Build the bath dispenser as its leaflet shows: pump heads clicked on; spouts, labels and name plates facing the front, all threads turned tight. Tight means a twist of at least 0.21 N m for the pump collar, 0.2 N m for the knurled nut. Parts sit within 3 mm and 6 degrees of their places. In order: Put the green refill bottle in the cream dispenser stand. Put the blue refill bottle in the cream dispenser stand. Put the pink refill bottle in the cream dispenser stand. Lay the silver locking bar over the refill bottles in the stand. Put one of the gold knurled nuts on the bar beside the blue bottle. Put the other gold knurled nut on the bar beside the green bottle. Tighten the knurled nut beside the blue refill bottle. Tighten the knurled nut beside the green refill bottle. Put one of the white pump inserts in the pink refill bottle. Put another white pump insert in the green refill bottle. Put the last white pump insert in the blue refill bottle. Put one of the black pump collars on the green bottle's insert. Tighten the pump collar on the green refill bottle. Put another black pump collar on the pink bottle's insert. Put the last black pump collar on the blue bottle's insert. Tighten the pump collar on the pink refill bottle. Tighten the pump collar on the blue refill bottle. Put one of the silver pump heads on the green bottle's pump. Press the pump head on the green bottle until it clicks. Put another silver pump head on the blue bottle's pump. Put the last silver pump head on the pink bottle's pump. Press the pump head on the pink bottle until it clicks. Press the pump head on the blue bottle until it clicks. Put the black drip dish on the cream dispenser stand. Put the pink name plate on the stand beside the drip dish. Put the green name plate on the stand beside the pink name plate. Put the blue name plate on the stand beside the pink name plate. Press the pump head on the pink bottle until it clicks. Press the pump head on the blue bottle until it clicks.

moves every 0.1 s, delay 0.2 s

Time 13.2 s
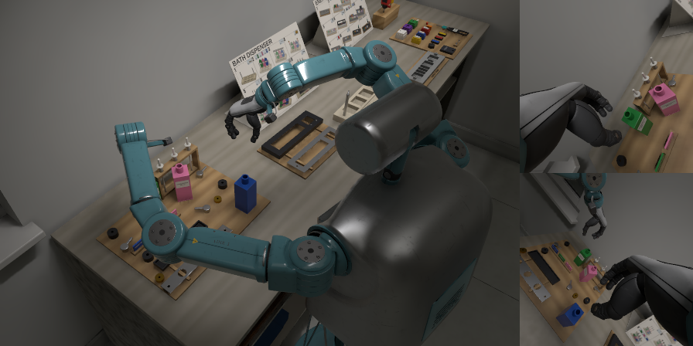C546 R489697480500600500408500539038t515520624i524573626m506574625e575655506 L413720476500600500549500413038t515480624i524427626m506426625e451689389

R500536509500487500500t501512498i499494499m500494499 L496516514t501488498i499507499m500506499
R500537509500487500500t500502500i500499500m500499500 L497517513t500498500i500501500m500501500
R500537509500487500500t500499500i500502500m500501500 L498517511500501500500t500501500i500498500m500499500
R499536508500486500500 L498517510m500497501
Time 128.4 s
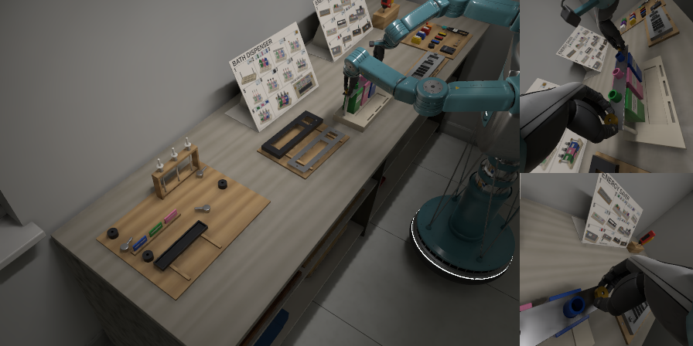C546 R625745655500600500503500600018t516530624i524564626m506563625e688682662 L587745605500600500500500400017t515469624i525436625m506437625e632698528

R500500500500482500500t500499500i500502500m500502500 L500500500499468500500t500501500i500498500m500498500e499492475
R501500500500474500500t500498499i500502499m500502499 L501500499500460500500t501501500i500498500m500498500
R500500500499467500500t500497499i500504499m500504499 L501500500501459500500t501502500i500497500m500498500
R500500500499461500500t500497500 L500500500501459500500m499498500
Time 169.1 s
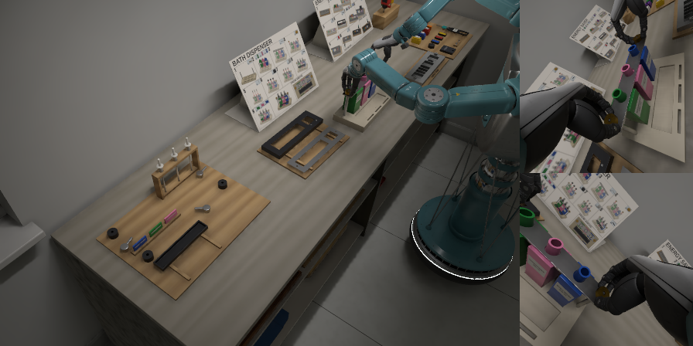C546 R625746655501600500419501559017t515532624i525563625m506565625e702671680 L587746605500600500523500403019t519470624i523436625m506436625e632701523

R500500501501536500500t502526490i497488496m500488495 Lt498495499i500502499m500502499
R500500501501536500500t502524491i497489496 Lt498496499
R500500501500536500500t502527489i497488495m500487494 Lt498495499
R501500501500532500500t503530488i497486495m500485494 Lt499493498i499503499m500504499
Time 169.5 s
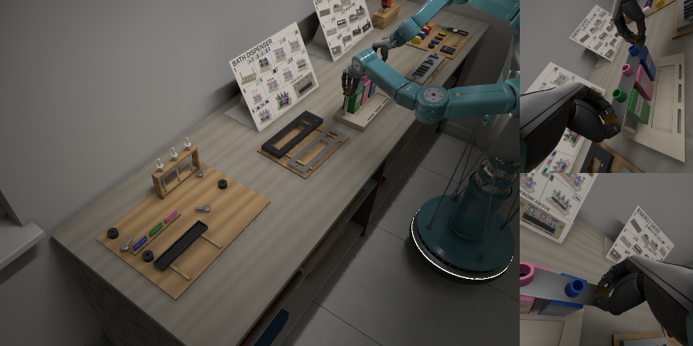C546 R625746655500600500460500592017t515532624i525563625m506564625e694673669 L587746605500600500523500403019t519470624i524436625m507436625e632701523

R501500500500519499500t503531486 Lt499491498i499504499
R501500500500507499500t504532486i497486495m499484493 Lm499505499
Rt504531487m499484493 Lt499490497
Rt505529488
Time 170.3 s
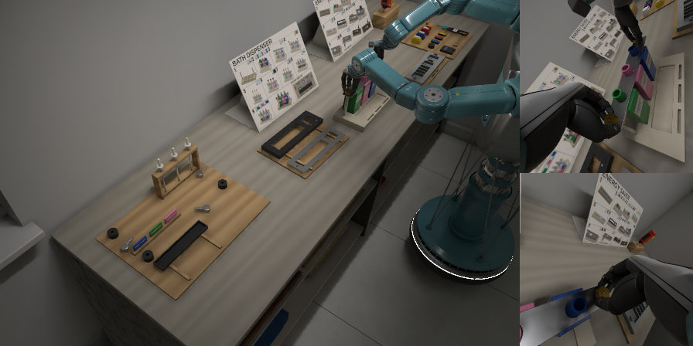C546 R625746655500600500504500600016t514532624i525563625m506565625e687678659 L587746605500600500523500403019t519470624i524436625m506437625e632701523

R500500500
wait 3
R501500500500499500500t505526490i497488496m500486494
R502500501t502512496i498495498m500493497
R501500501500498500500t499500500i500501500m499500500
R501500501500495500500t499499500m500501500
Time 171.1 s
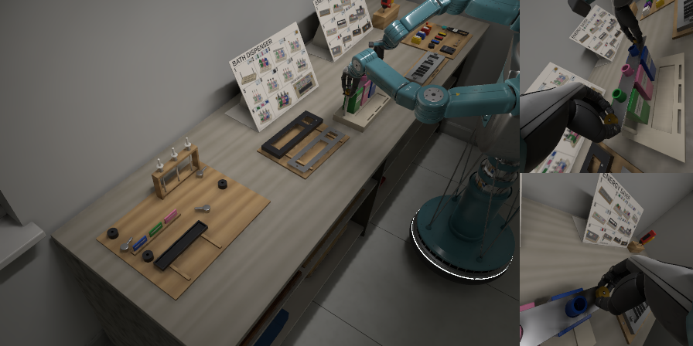C546 R625746655500600500503500600017t514532624i525563625m506565625e688678659 L587746605500600500523500403019t518470624i524436625m506437625e632701523

R501500501500479500500t500499500i500501500m500502500
R501500501500462500500t500499500i500502500m500502500
R501499501500451500500t500497500i500504500m500504500
R501500500500446500500t499497499
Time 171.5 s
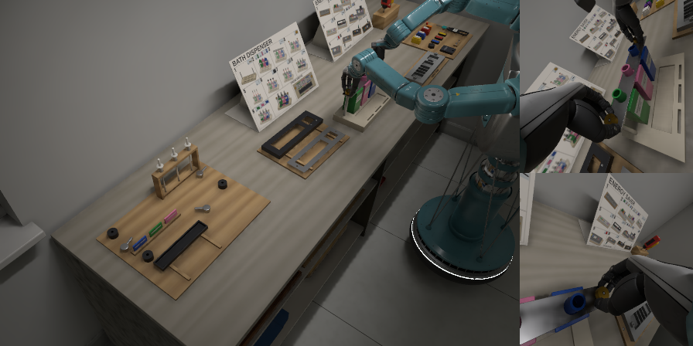C546 R625746655500600500489500599021t514530624i525564625m506566625e689676663 L587746605500600500523500403019t518470624i524436625m506437625e632701523

R500500500499444500500i500502500m500501500
R500500500499448500500t500498500m500499500
R500499500500467501500i499500500
R500499500500487501500
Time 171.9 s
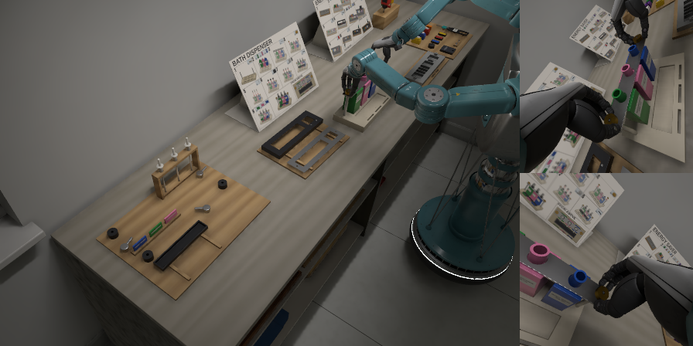C546 R625746655501600500423501564028t514526624i525568625m506570625e701672679 L587746605500600500523500403019t518470624i524436625m506437625e632701523

Rt501500500
hold
Rt501503500i499497500m501497500
R499501500500501500500t501505500i500495500m501495500
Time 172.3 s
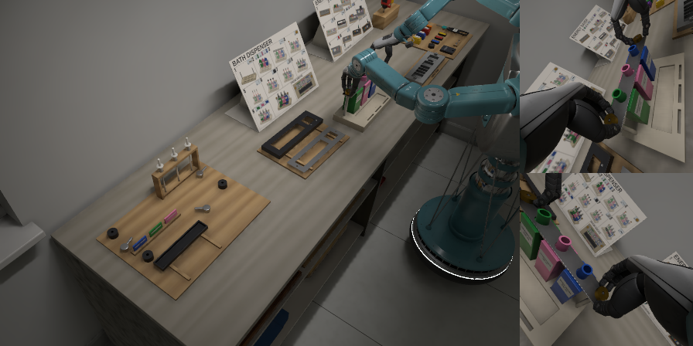C546 R625746655500600500408500539028t514525624i524568625m506568625e706672684 L587746605500600500523500403019t518470624i524436625m506437625e632701523

R499501500500502500500i500495500m500495500
R500500500500502500500t500504500i500495500m500495500
R500500500500502500500t501506498i499498499m500497498
R500500500500502499500t502519494i498492497m499491496
R500500500500503499500t504531487i497486494m499485492
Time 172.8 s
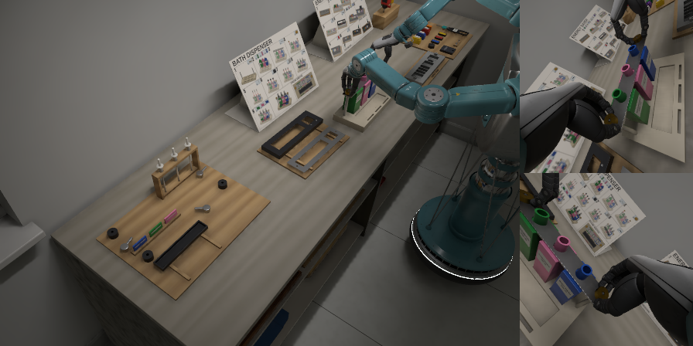C546 R625746655500600500409500541021t515528625i524564626m506565626e706672684 L587746605500600500523500403019t518470624i524436625m506437625e632701523

R500500500500507500500t504533485i498484494m499483492
R500499500500511501500i498483494m499483492
R500499500500512500500t504532486
R500499500500513500500m499482492
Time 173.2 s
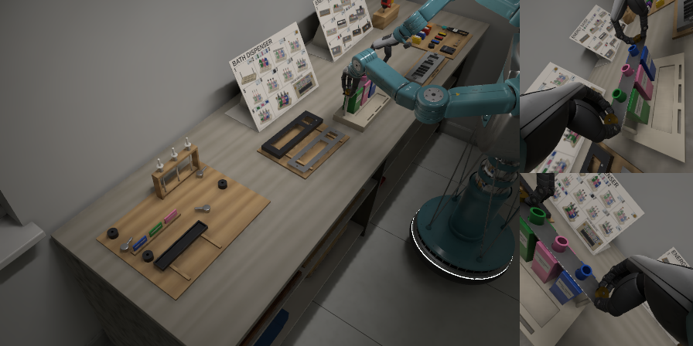C546 R625746655501600500411501546017t515531624i524563625m506564625e705673683 L587746605500600500523500403019t518470624i524436625m506437625e632701523

R500499500500513500500i497485494
R500499500500513500500
R500499500500513500500
R499499500500513500500t507530487i496486495m499483493e492497489
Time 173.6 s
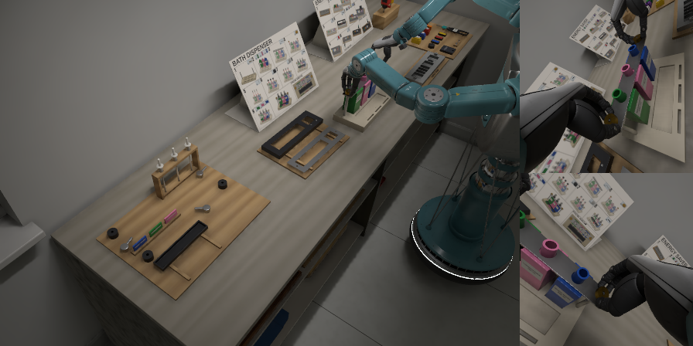C546 R625746655500600500421500561016t513532623i525562625m506564625e702673680 L587746605500600500523500403019t518470624i524436625m506437625e632701523

R500499500500513500500
R500499501500513500500t509529488m500484493
R500500501500513500500
R500499501500513500500t510528488i496487495m500485493
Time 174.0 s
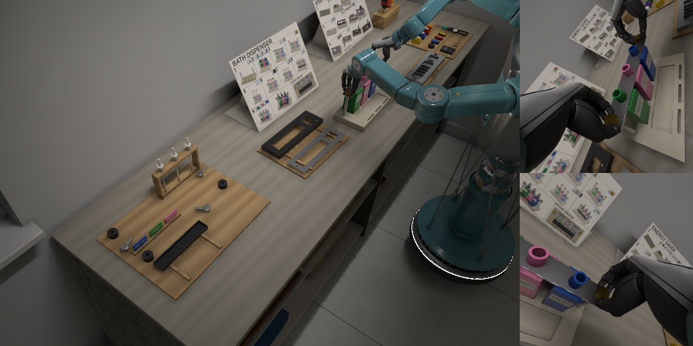C546 R625746655500600500434500575016t511532623i525561625m505563625e698672676 L587746605500600500523500403019t518470624i524436625m506437625e632700523

R500499500500513499500t510527489
R500500500500514499500m499486494
R500500500501514500500t510526490
R501499500500513500500
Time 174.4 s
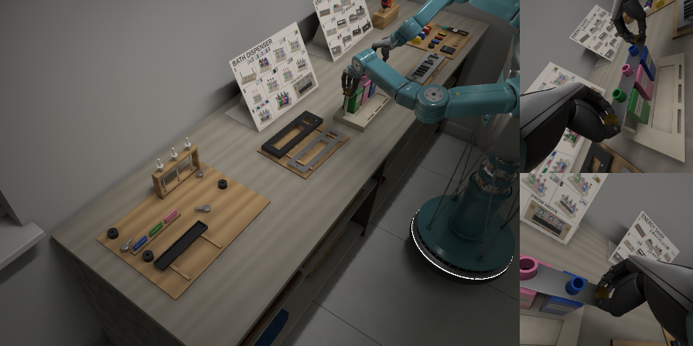C546 R625746655500600499449501586016t512532623i525562625m506563625e696673672 L587746605500600500523500403019t518470624i524436625m506437625e632700523

R501499500500513500500
R501500500500513500500
R501500500500510500500
R501500500500506500500t510526490
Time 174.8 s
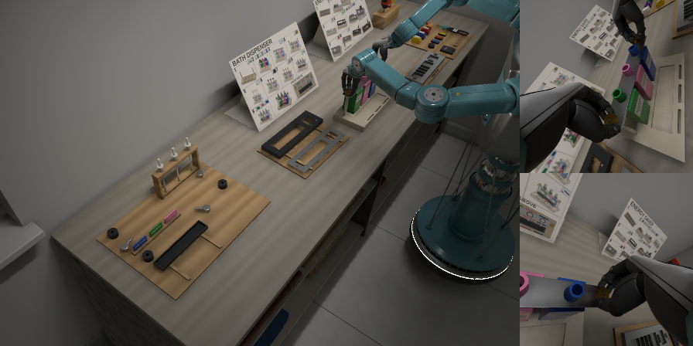C546 R625746655500600500467500594016t512532623i525562625m506563625e693674668 L587746605500600500523500403019t518470624i524436625m506437625e632700523

R501500500500505499500t511526490
R501500500500505499500
R501500500500505500500
R501500500500505500500
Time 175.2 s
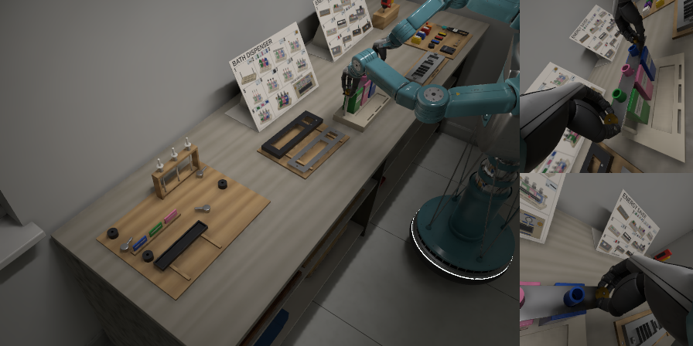C546 R625746655500600500477500597016t512532623i525561625m506564625e691675665 L587746605500600500523500403019t518470624i524436625m506437625e632700523

hold
hold
R500500500500500500500
L500500500
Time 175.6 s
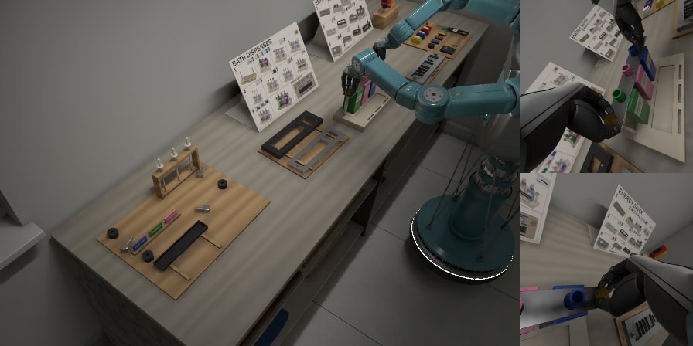C546 R625746655500600500483500598016t513532624i525561625m506564625e690676664 L587746605500600500523500403019t518470624i524436625m506437625e632700523

hold
Rt512526489
hold
R501500500500501500500
R501499500500504500500t511528488i496486495m500485493
R502499500500508500500
R502499500500510500500
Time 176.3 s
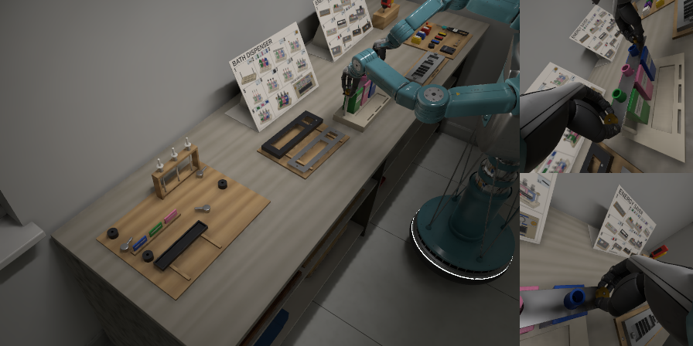C546 R625746655500600500482500598016t514531624i525561625m506564625e690676664 L587746605500600500523500403019t518470624i524436625m506437625e632700523

R502499500500510500500
hold
hold
R500500500500500500500
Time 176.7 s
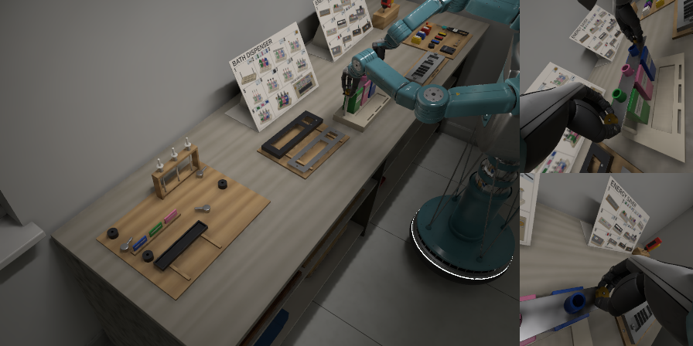C546 R625746655500600500494500600017t514531624i524562625m506564625e689677662 L587746605500600500523500403019t518470624i524436625m506437625e632700523

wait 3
Rt509524491i497487495m499486494 Lt499493498i500503499m500503499
R501499500t504510497i499495498m500494498 Lt500497500i500501500m500501500
R502499500500502500500t500499500i500501500m501500500 Lt500501500i500499500m500499500
R502499500500503500500t500499500m501501500 Lt500501500m500499500
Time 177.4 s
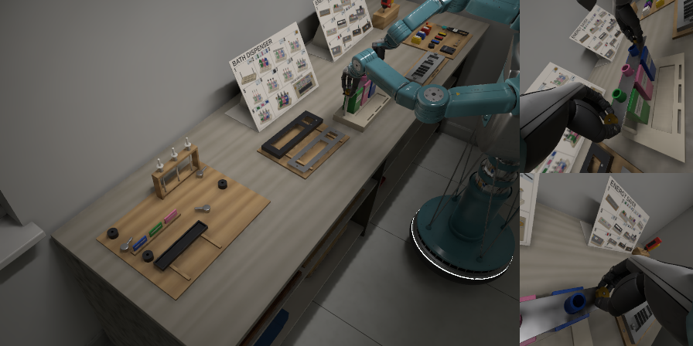C546 R625746655500600500493500600017t514531624i524562625m506564625e689677662 L587746605500600500523500403019t518470624i524436625m506436625e632700523

Rt500499500i499502500m500502500 Lt500502500i500498500m500498500
Rt500499500i499501500m499502500 Lt500502500i500498500m500498500
R500499500t500497500i500502500m500504500 Li500498500
Ri500502500m500502500 Lt499502500i500499500m500498500
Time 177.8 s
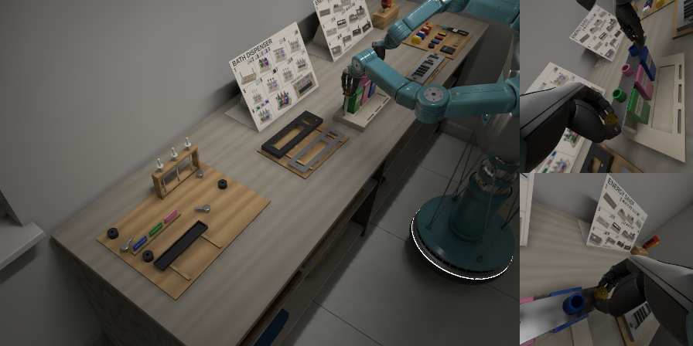C546 R625745655500600500496500600022t514529624i524565625m507566626e689677662 L587746605500600500523500403023t519472625i524434625m506435625e632700523

Lt498501500
Rt501499500 Lt497501500
Rt501499500 Li500499500m500499500
hold
R500499500 L500498500
R500490500 L500489500
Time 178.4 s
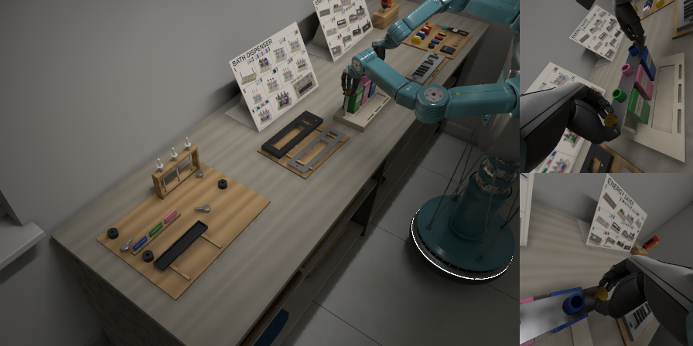C546 R625745655500600500496500600027t514526624i524568625m506569626e689677662 L587746605500600500523500403027t516474625i524433625m506432625e632700523

R500478500500498500500 L500477499500498500500
R501474505500493500500 L499473492500492500500
R502477512500486499500 L497476483500486500500
R503482519500482499500 L495482477500482500500
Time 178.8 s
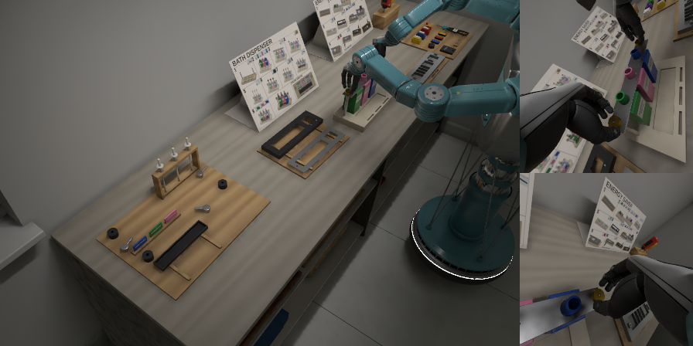C546 R625741655499600500495500600028t515526624i524568625m506569626e690674662 L587741605500600500524500403027t516474625i524432625m506432625e632698523

R504486523500482500500 L495487473500481500500
R505490524500482500500 L495490471500481500500
R505491525500481500500 L494491470500481499500
R504492525500481500500 L493492470500481499500
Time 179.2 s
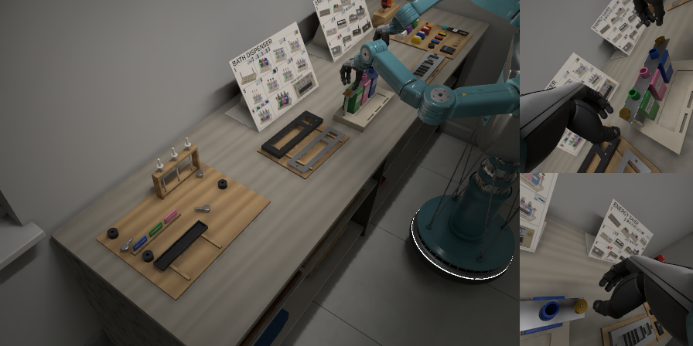C546 R626733662500600500472500596028t515526624i524568625m506569626e697668672 L585733596500600500546500411027t516474625i524432625m506432625e631694513

R504494526500482500500 L494493470500481500500e505492477
R504494525500482500500 L495494470500482500500
R504494524500483500500 L495495472500483500500
R503497516499489500500 L496497482499489500500
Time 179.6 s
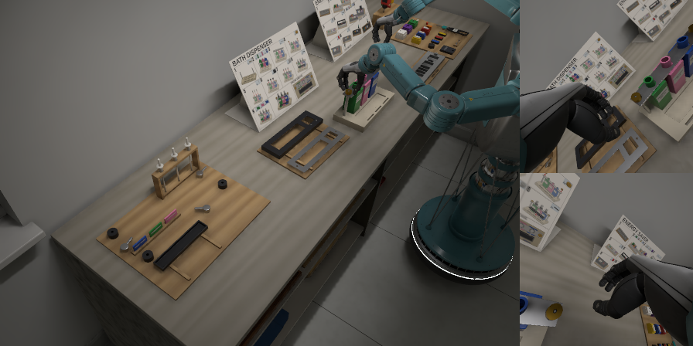C546 R628729673500600500447500585028t515526624i524568625m506569626e707666683 L583729583500600500569500428027t516474625i524432625m506432625e633692502

R501499507
R500500501500499500500 L499500499500499500500
hold
hold
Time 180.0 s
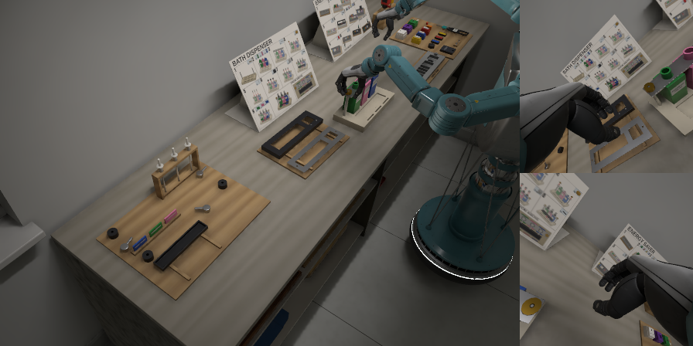C546 R630728680500600500433500574028t515526624i524568625m506569626e714666689 L581728576500600500580500440027t516474625i524432625m506432625e635691497

hold
B501502500
B503506501
B505511502
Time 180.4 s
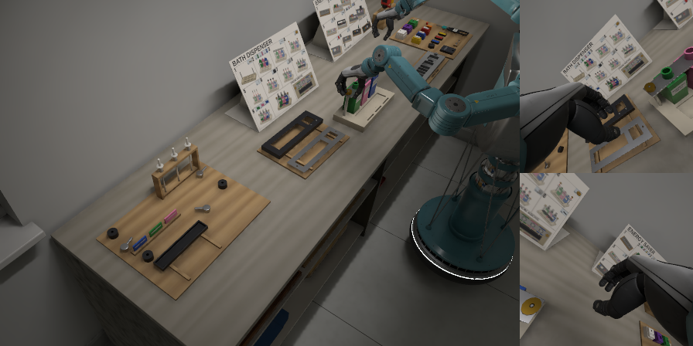C546 R630728680500600500433500574028t515526624i524568625m506569626e714666689 L581728576500600500581500441027t516474625i524432625m506432625e635691497

B508516503
B510520503
B513525504
B515530504
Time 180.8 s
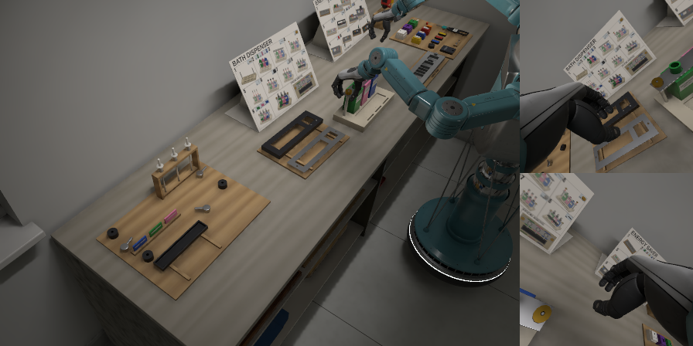C546 R624728675500600500432500574028t515526624i524568625m506569626e709666685 L576728571500600500581500441027t516474625i524432625m506432625e631691494

B517534505
B518538506
B520541507
B522545507
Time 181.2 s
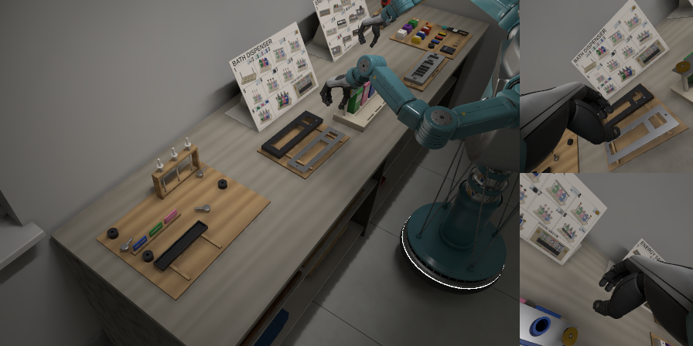C546 R611728664500600500431500573028t515526624i524568625m506569626e697666676 L564728558500600500582500442027t516474625i524432625m506432625e621691483

B524549507
B526552508
B527554509
B528557509
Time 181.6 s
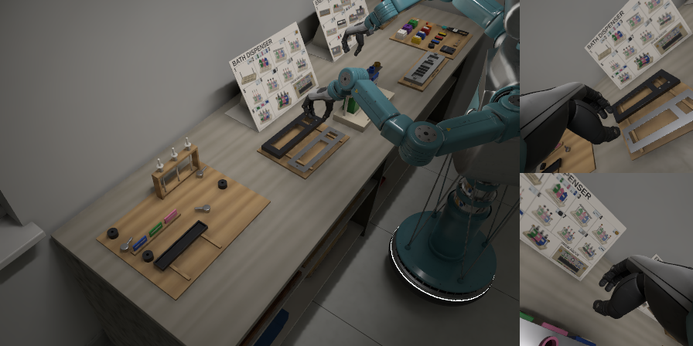C546 R591728646500600500430500571028t515526624i524568625m506569626e677666661 L547728540500600500583500444027t516474625i524432625m506432625e606691466

B529560509
B530561509
B531562510
B531564510
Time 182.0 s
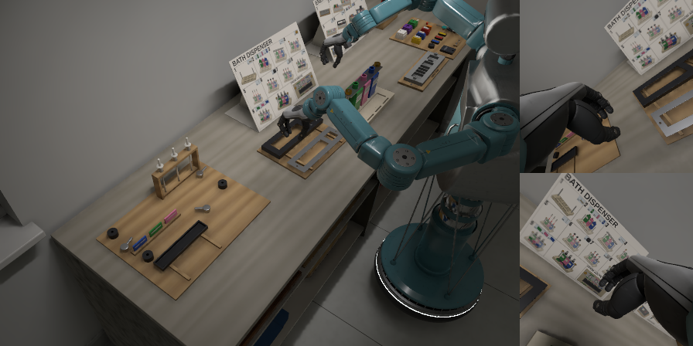C546 R566728623500600500428500569028t515526624i524568625m506569626e653666641 L525728516500600500585500447027t516474625i524432625m506432625e587691444

B532565510
B532565510
B532565510
B532565510
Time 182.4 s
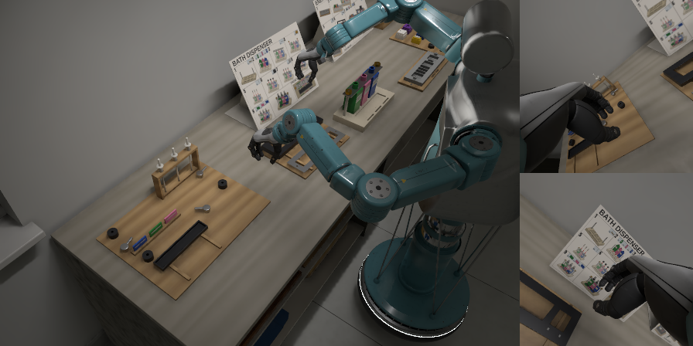C546 R540728597500600500426500567028t515526624i524568625m506569626e626666618 L502728489500600500586500449027t516474625i524432625m506432625e566691419

B531565510
B531564510
B530562510
B529560509
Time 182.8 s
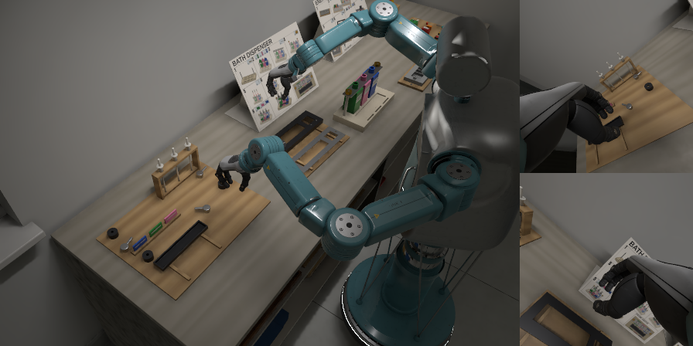C546 R514728570500600500424500565028t515526624i524568625m506569626e600666593 L480728460500600500588500452027t516474625i524432625m506432625e546691393

B529558509
L501500500 B528555509
B526553508
B524550508
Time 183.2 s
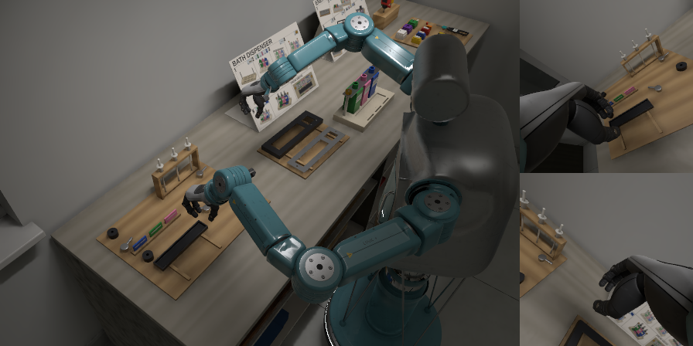C546 R492728545500600500422500562028t515526624i524568625m506569626e576666570 L460728434500600500589500455027t516474625i524432625m506432625e528691368

B523547507
B521543507
B519539506
B518535506
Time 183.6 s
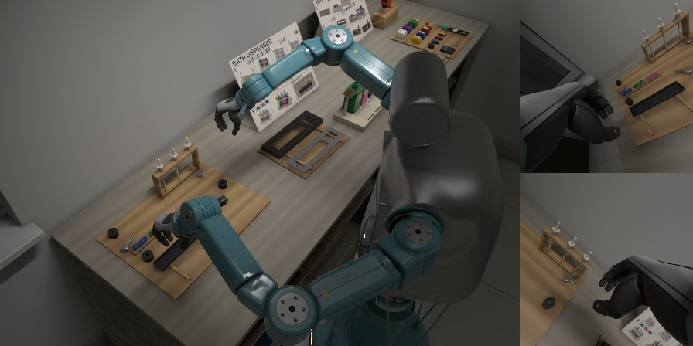C546 R473728523500600500420500561028t515526624i524568625m506569626e556666549 L445728412500600500590500457027t516474625i524432625m506432625e514691347

B516531505
B513527504
B511523503
B509518503
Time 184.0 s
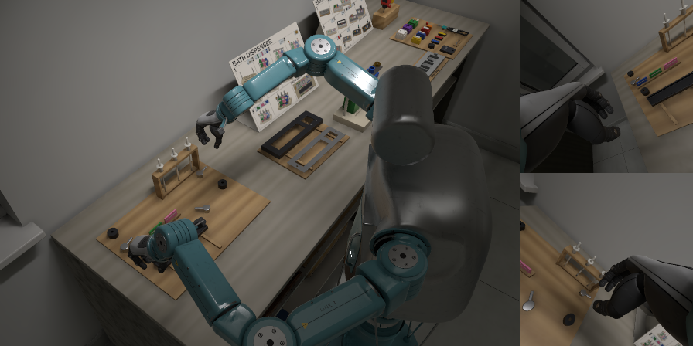C546 R461728508500600500419500559028t515526624i524568625m506569626e543666535 L434728396500600500591500458027t516474625i524432625m506432625e504691331

B506513502
B504508501
R501500501
hold
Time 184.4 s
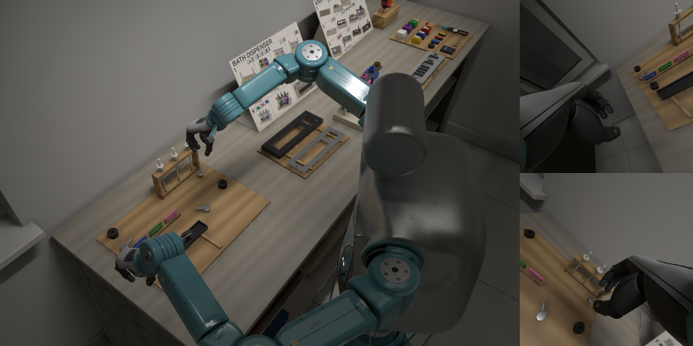C546 R455728500500600500419500559028t515526624i524568625m506569626e536666527 L429728388500600500591500459027t516474625i524432625m506432625e499691323

hold
hold
hold
R493500512500498500500i500501500
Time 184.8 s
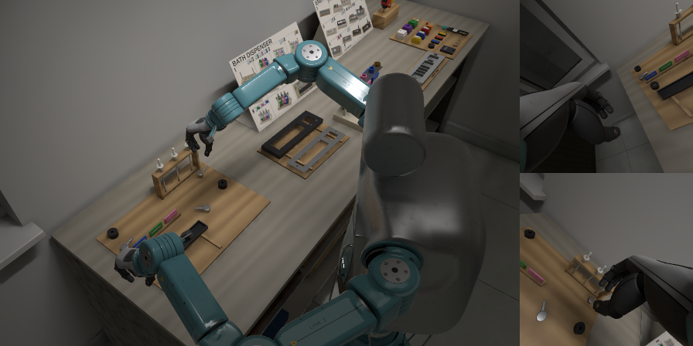C546 R455728501500600500419500559028t515526624i524568625m506569626e535666527 L429728388500600500591500459027t516474625i524432625m506432625e498691323

R486500525500496500500
R480501538500494500500
R476502545500492500500
R474505547501491501500
